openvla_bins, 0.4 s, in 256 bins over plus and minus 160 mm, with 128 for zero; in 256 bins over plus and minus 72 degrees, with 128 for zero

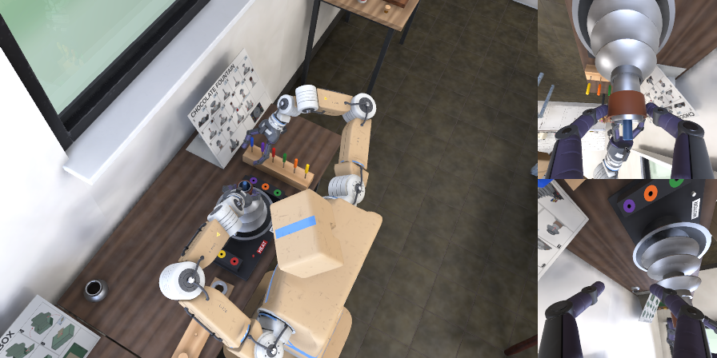R -66 -92 1643, -59 66 47, 51 75 -41, 65, tips 0 -41 146, 0 40 147. L -83 35 1530, 13 -24 96, -97 -23 8, 50, tips 0 33 146, 0 -34 146. Base. Camera 1647, 5 -50 -87

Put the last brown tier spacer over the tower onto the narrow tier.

128 128 128 128 128 128 133 128 128 128 128 128 128 127 137 144 128 128 128 72 128 128 128 128 128 128 128 128 128
